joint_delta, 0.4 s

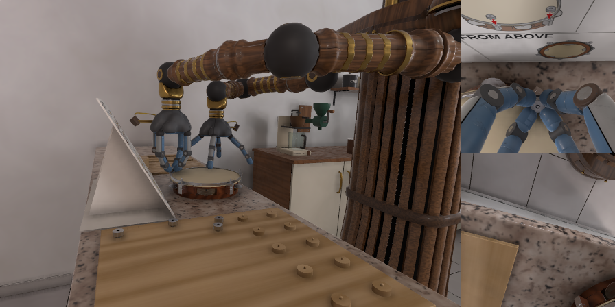R joints 77 87 -100 132 81 -83 -7, 497 -342 909, 2 3 -100, 45 89 4, 195, tips 0 -137 159, 138 0 162, 0 138 161, -138 0 162. L joints -3 87 -91 69 87 -88 -154, 695 -205 936, -1 0 -100, 70 -72 -1, 14, tips 0 17 178, 17 0 178, -1 -17 178, -16 1 178. Torso joints 293. Base. Camera 864 655 1121, -39 -91 -16, -92 39 3

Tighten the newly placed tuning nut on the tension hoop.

R485505492495497488512500t500499500i500500500m499495503r499500500 L501501498504497502351486t500495497i492500496m501508495r509500495 T501 B500500500
